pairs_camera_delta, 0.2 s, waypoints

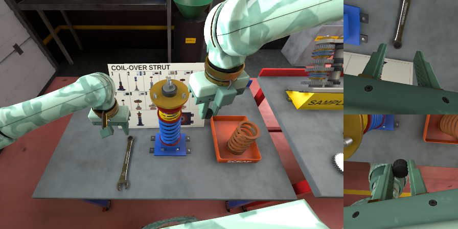R 95 -6 395, 0 59 81, 96 -23 17, 23. L -191 61 550, 0 60 80, -100 -1 1, 45. Base. Head -10 53. Camera 639, 0 -60 -80

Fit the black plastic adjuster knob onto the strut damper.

R: position x=-27 y=-41 z=-27 rotation rx=-0.1 ry=+3.2 rz=+4.3 grip=-10 | base forward=+0 left=+0 turn_left=+0.0 | head pan=+0.1 tilt=+0.1
